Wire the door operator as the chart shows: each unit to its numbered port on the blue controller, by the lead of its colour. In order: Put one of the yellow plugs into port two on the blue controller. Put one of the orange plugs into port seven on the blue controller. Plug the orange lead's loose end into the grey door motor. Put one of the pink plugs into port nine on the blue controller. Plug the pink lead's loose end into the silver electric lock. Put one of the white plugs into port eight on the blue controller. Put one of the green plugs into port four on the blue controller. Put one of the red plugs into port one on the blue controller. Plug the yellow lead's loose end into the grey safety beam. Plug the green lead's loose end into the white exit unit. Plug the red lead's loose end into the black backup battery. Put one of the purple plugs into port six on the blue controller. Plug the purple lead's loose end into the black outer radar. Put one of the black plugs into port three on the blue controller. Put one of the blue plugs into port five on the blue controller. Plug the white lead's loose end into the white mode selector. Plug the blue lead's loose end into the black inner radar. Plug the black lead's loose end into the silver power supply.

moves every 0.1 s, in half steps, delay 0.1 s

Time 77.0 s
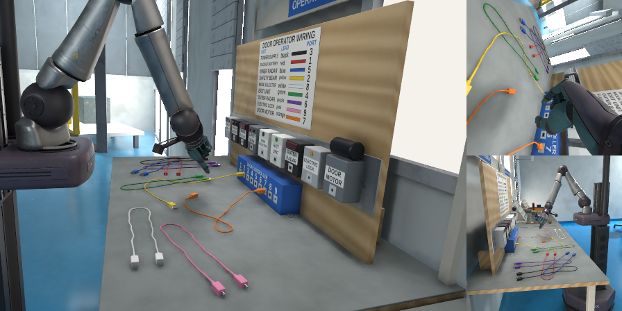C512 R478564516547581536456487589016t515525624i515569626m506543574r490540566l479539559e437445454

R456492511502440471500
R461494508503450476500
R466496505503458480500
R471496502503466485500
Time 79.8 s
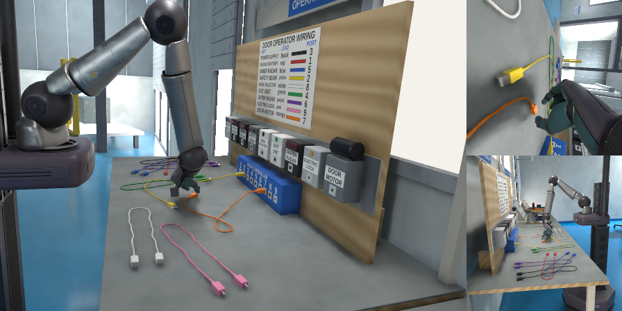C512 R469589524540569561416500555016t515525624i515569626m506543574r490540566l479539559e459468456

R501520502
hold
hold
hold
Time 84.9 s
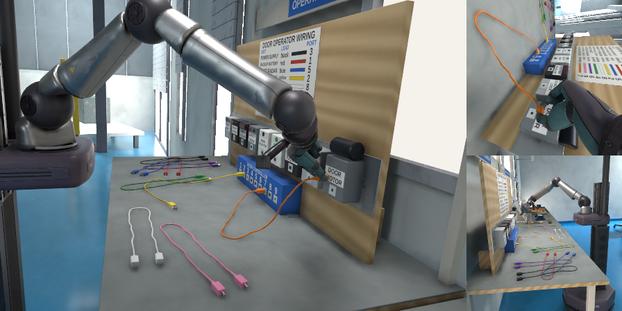C512 R551547439570568521470501595004t515532624i516558625m507545564r490542556l478541551e454468432

R498536505499504503500
R502546508
R508540510
R506524506
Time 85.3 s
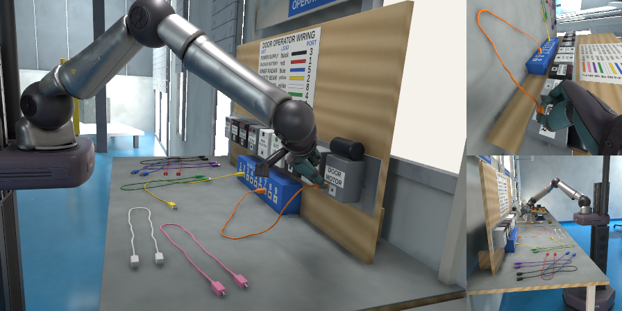C512 R552553440569569520472500596004t515532624i516558625m507545564r490542556l478541551e456471432

hold
R499502503
hold
hold
hold
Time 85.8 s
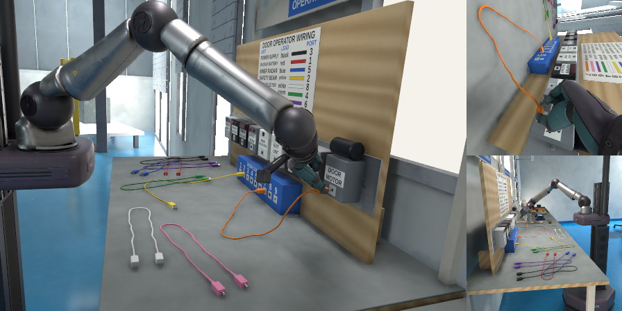C512 R552555440569569520472500596004t515532624i516558625m507545564r490542556l478541551e457472432

hold
hold
R496498500
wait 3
R498498501
R501498502
R504498503
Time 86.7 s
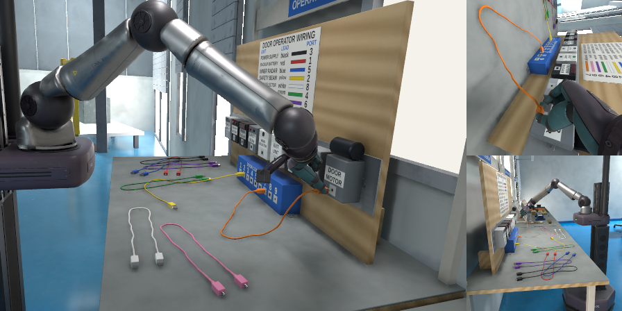C512 R552555440569569520472500596004t515532624i516558625m507545564r490542556l478541551e457472432

R506498503
R509498504
R510498506
R510498506
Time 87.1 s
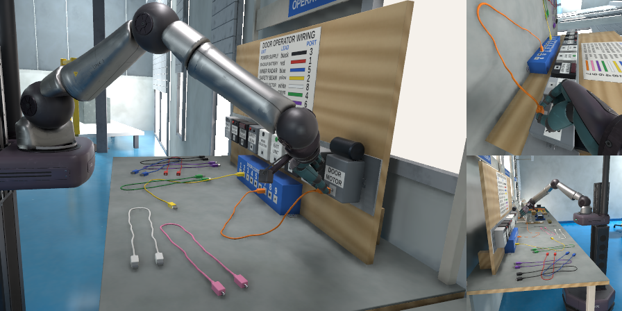C512 R554555441569569520472500596004t515532624i516557625m507545564r490542556l478541551e458473432

hold
hold
hold
R509500500501500497500t502521492i504481492r500501500
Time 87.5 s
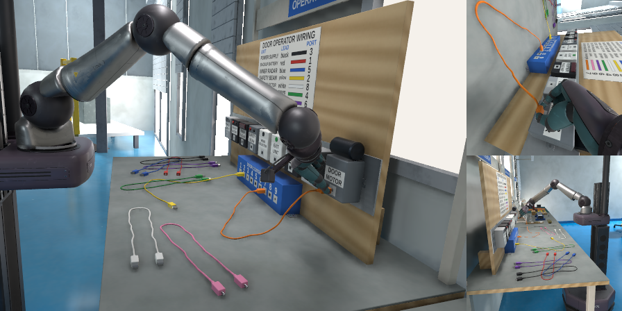C512 R554555441569570520472500596004t516532624i516557625m507545564r490542556l478541551e458473433

R513500499502498495500t503532486i506470485
R518500499t503535483i506466481
R519498501t503535483i504465480m500500499
R523496501
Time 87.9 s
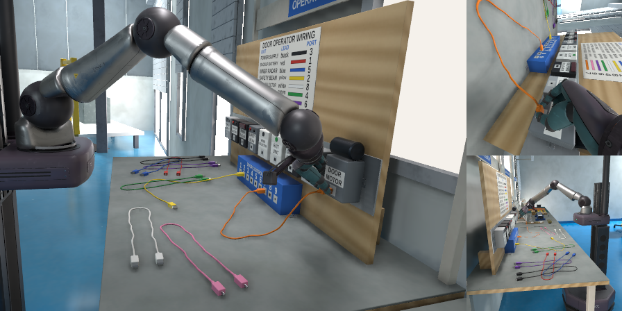C512 R556555441570568521471500596003t517534623i517558626m507545563r490543556l478541551e459475432

R525498500
R520500498
hold
hold
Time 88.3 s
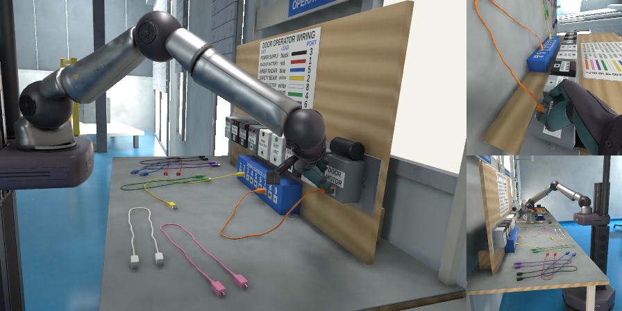C512 R557555441569569522470500595002t517535623i516558626m507545563r490543556l478541551e460477432

hold
R502498499t502533484i507463479r499500499
R490498499
R488498500
R490498499
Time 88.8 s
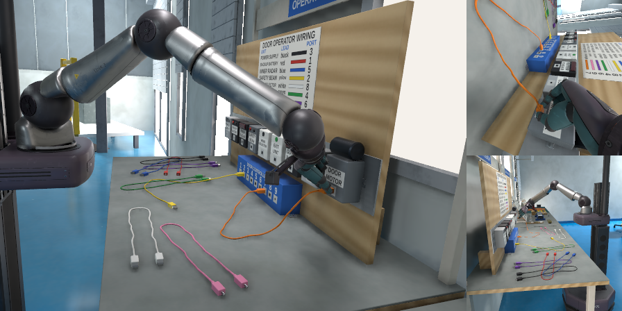C512 R556555441570568521471500596003t516534623i516558626m507545563r490543556l478541551e459475432

hold
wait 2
Rt502518493i503480492
Rt501500500i500499500
Rt500498500i500502500
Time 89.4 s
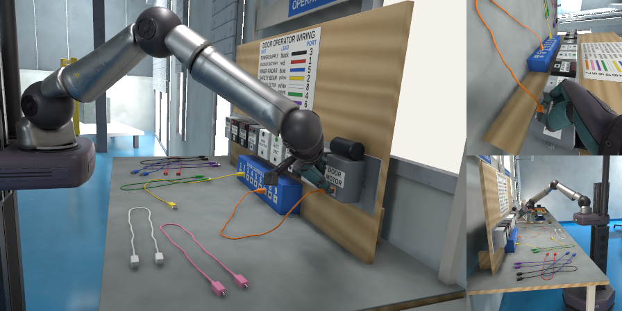C512 R556555441570568521471500596003t515533623i516559626m507545563r490543556l478541551e458474432

Rt500496500i500504500
Rt500492500i500509499m500500502r500499502l500499501
Ri500509499m500497504r501497503l501497503
Rt500496501i500506500m500499507r500498506l501498505
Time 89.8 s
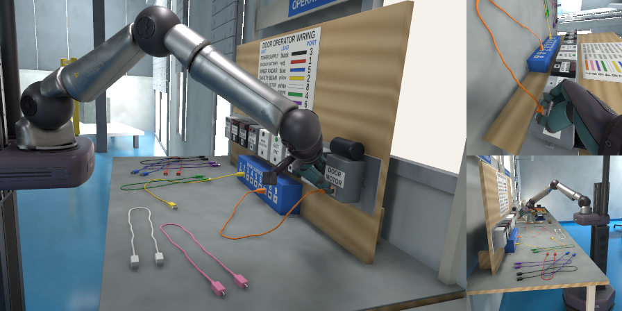C512 R555555441570568521471500596013t515527624i516566625m507544564r490542557l478541552e458474432

Ri500501500m500500506r500499504
R485492494500504500500m500501506r500500503e489486492
R464478485500508500500t500501500m499500505r500500502l500500502
R437468469500522500500i499499500m499500502r500500502
